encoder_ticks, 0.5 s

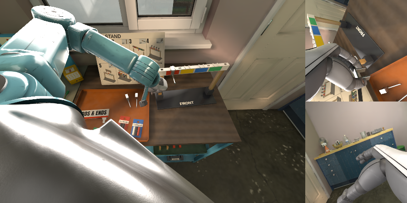R joints -53 13 28 109 40 23 62, 233 -493 101, 93 16 -34, 25 -93 25, 96, tips 15 -12 123, 21 106 124, 4 106 125. L joints 91 59 -107 138 40 -83 41, 385 269 173, 4 55 -83, -82 49 28, 24, tips 15 -24 125, 22 -63 126, 4 -64 125. Torso joints 357. Base. Head 38 55. Camera 108 44 602, 45 35 -82, 62 -79 0
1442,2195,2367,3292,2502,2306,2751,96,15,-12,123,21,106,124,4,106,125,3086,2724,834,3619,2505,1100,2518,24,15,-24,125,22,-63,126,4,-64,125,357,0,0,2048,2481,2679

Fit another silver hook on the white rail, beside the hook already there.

1442,2195,2367,3291,2502,2306,2751,96,15,-12,123,21,106,124,4,106,125,3175,2750,894,3580,2721,1235,2200,10,17,-42,120,20,-52,122,5,-57,123,357,0,0,2048,2479,2679
